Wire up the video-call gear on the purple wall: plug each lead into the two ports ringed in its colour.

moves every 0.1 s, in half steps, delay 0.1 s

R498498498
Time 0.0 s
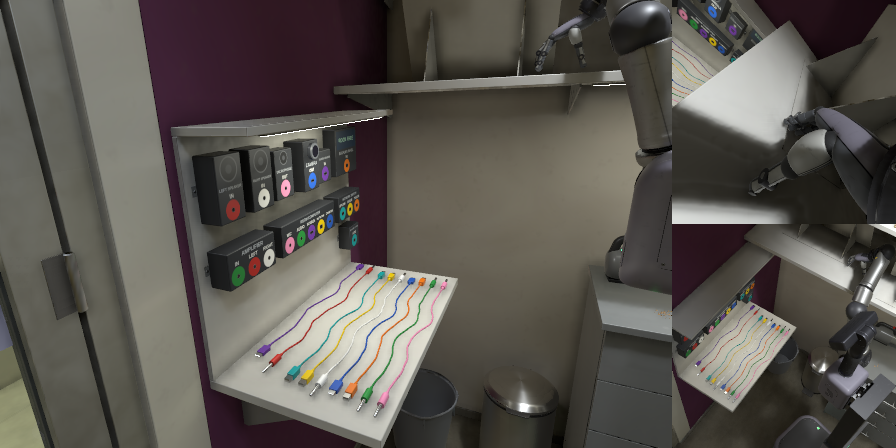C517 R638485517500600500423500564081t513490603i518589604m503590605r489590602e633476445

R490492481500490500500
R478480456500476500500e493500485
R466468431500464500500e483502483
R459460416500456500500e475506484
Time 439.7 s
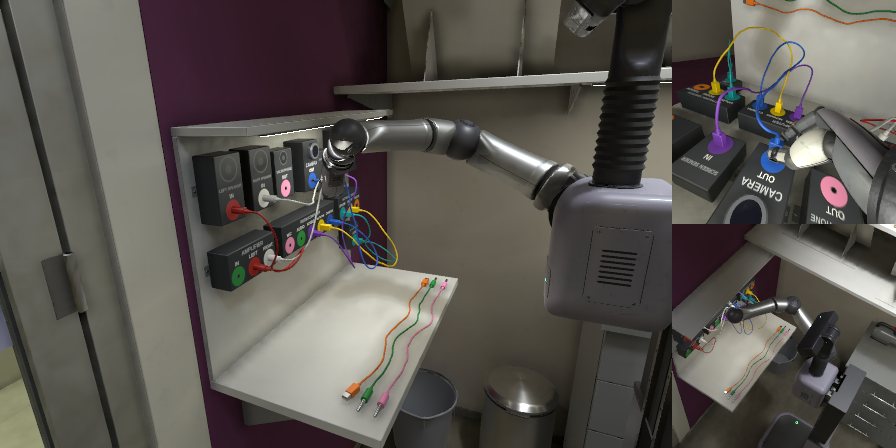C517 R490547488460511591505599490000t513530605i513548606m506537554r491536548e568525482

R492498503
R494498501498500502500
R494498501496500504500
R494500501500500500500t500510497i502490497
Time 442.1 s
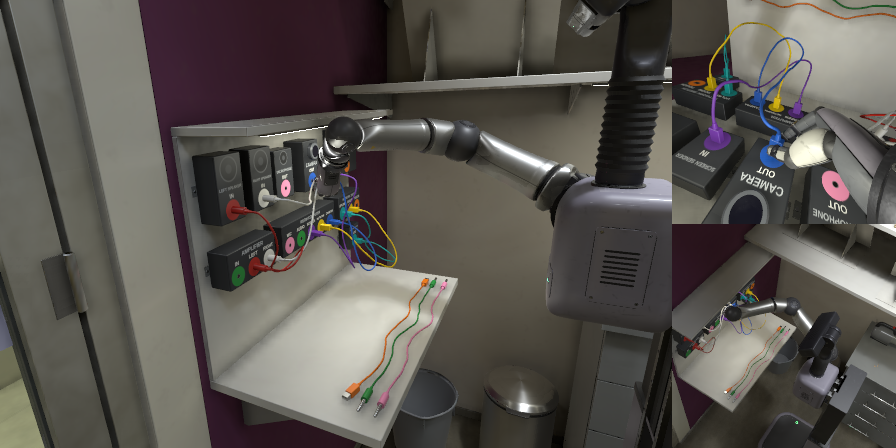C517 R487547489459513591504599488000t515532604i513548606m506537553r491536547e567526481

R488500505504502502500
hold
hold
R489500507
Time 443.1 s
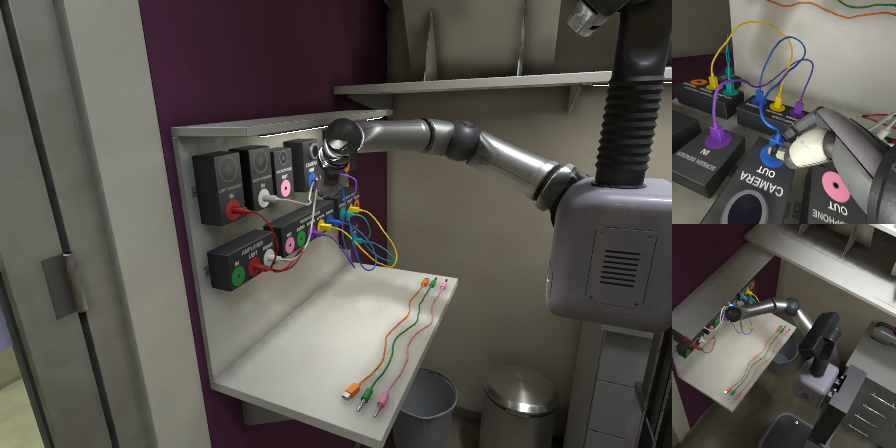C517 R487547489459511591504599490000t516532604i513548606m506538553r491536547e567526481

R489500509
R487498507500496498500
R487498507
R487500509
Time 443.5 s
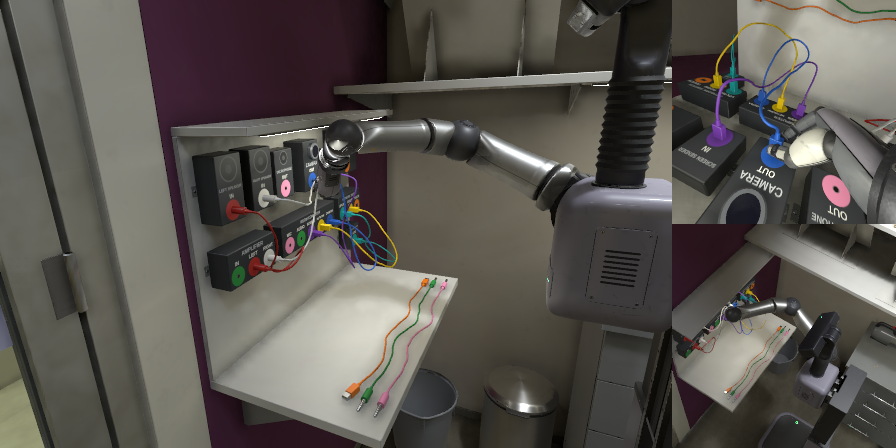C517 R487547489457510590508599492000t516533604i513548606m506538553r491536547e567525481

R487502509500500502500
hold
hold
hold
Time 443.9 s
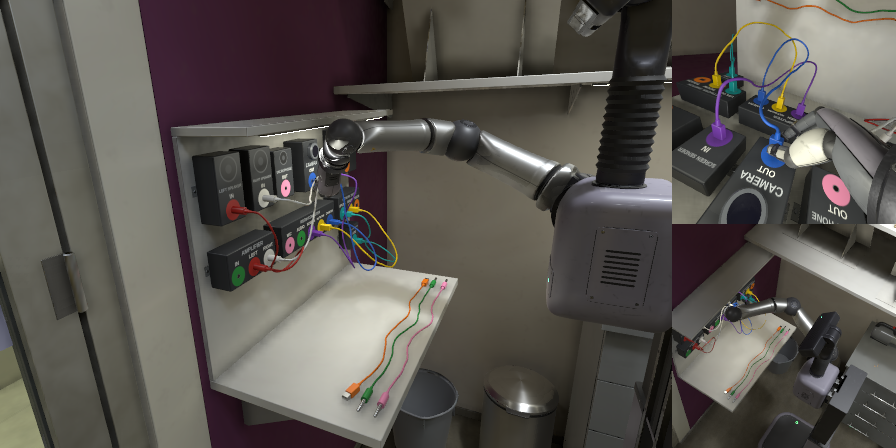C517 R487547489457510590507599492000t516533604i513549606m506538553r491536547e567525481

R487500507504502500500t501530483i507467480
R486500505506502499500t503535478i509463475
R485500507508502497500t503536476i509462473
R485498507506502495500
R485502509506502499500
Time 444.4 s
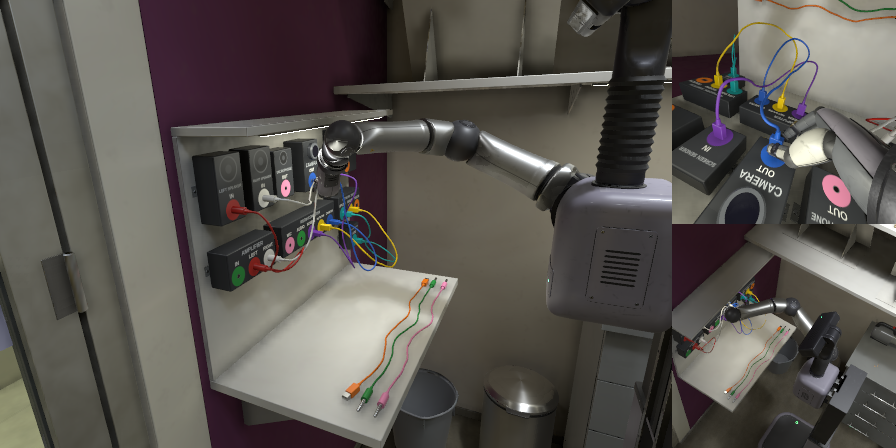C517 R487547489458509590508599494000t517534604i513549606m506538553r491536547e566525480

R485504509506500504500
R485504509502500504500
R485500509t501532479
R485500509496500502500
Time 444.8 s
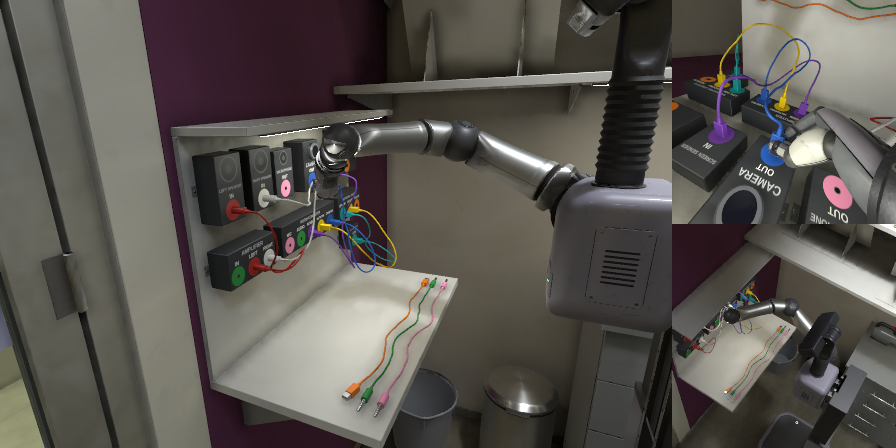C517 R486547489459506591508600497000t518537602i513551606m506538553r491536547e566526479

hold
hold
hold
hold
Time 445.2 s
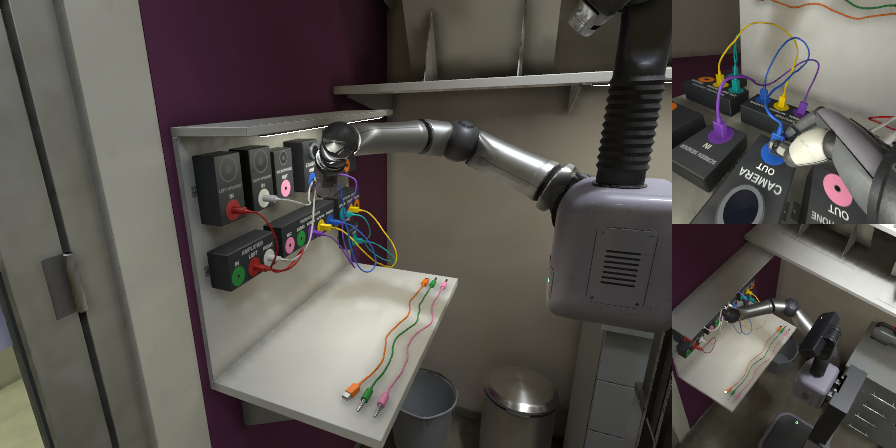C517 R486547490459508591508600495000t519538602i513552606m506538553r491536547e565526479

hold
R489500507500498498500
R492498505
R492496505498500496500
R492494505
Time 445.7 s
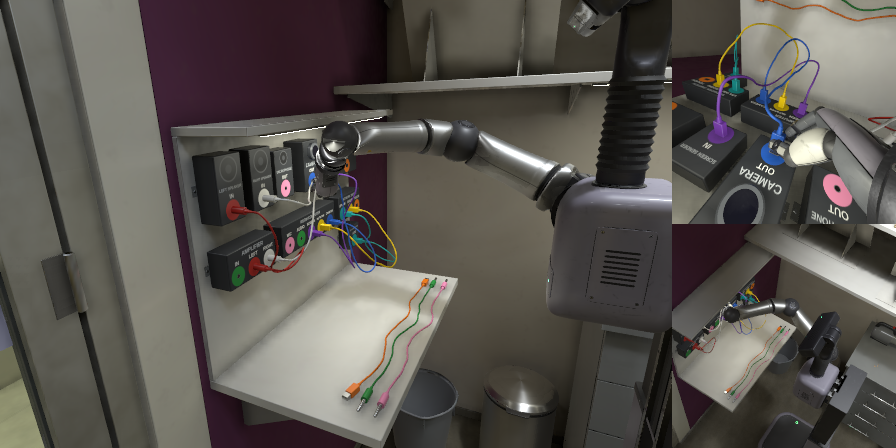C517 R486547489459508591509599495000t519538602i513552606m506538553r491536547e566525479

R492494505498500498500
R492496505
hold
hold
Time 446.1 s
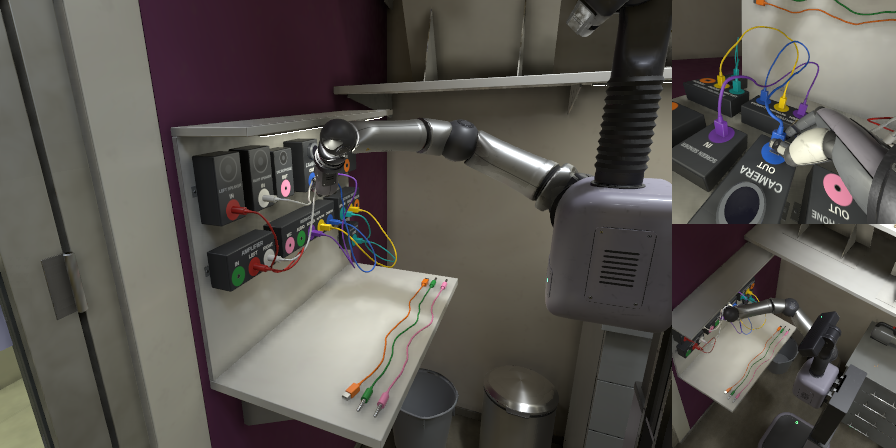C517 R486546490459510591511599494000t519540602i513553607m506538553r491536547e565525478

R494498503
R496498502
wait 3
Rt499527483i509458475
R496500502t499523486i508462479
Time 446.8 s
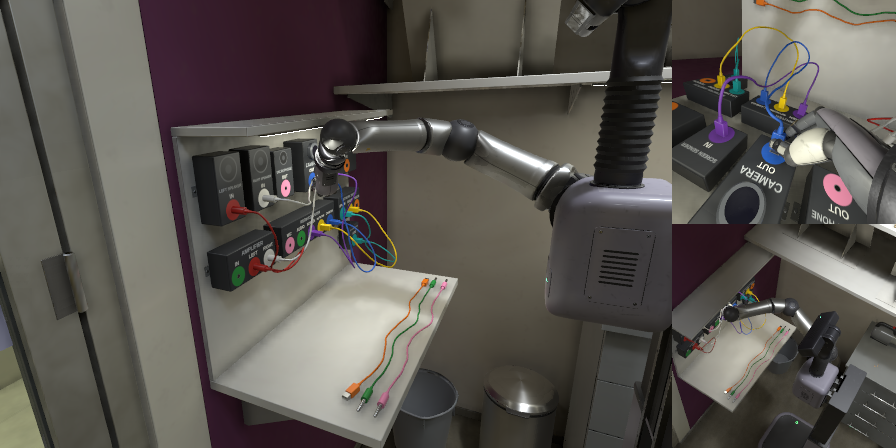C517 R486546490459510591511599494000t519539602i513553607m506538553r491536547e565525479

Rt498521489i507464482
R496502502t498519490i507466484
Rt498518491i506468485
Rt498518491i506470486
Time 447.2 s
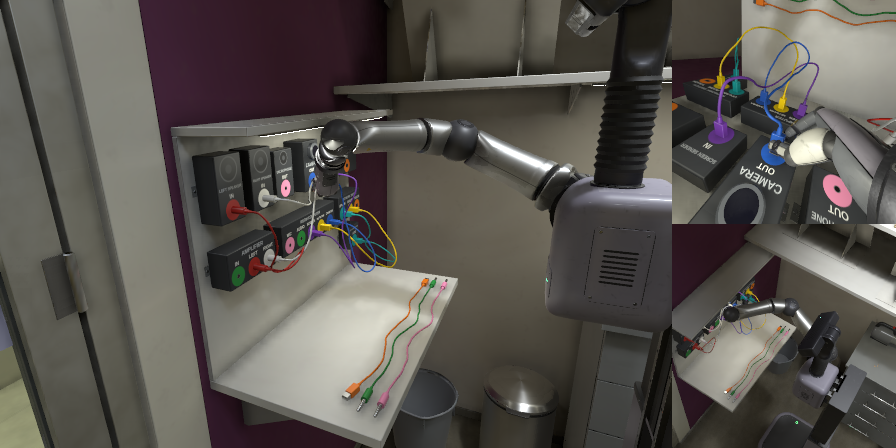C517 R486546489459510591511599494000t518537603i513552607m506538553r491536547e566525479

Rt498518491i506471487
Rt497517491
Rt497517492i505472488
hold
Ri505473488
R494498503t498517492
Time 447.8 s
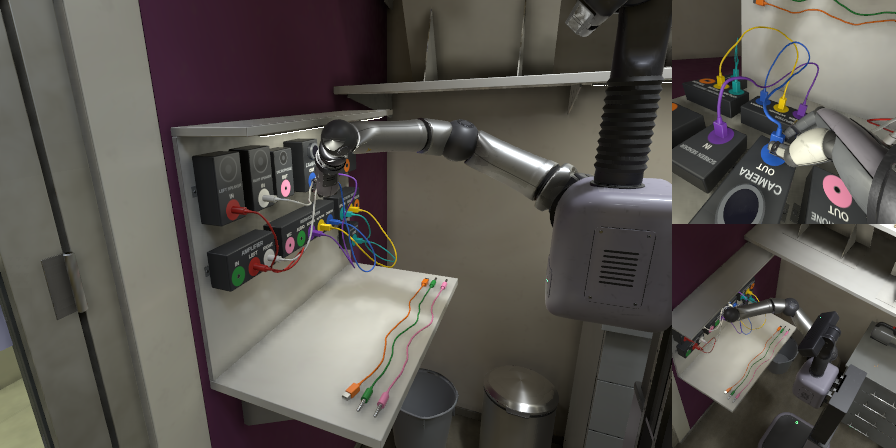C517 R486547489459510591511599494000t518536603i513552607m506538553r491536547e566525479

R494496503
R494494501
R494494501
R494494501
hold
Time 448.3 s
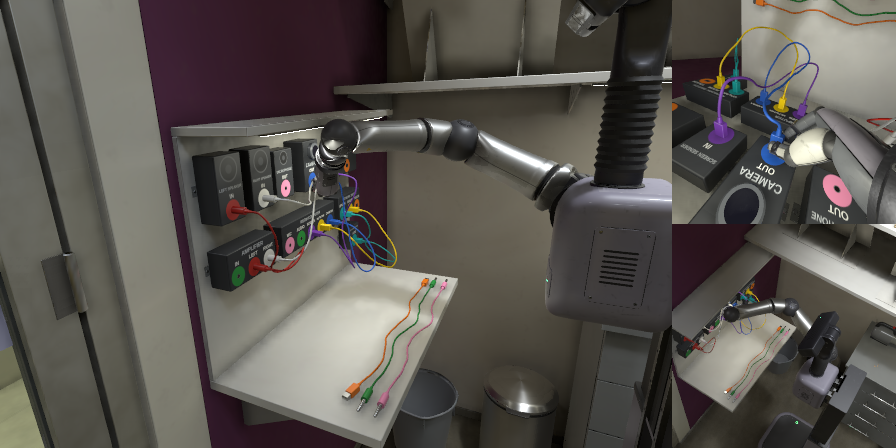C517 R486546489459510591511599494000t518536603i513552607m506538553r491536547e566525479

hold
R494494501
R492492501
R492492501504500498500
